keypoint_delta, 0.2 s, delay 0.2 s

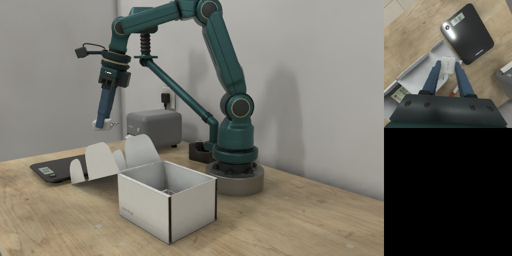R -223 154 799, -26 96 4, 3 -4 100, 35. Camera 318, 0 21 98, 100 0 0

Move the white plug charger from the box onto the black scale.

R434552568488498529513501503
